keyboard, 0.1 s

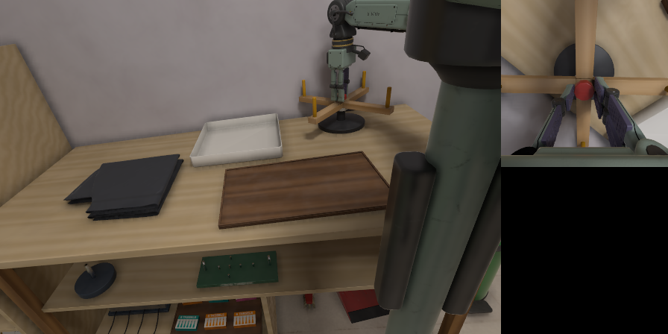R 266 304 922, 0 100 0, -71 0 -70, 34. Base. Camera 417, -8 51 86, 99 15 0

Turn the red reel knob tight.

> z9
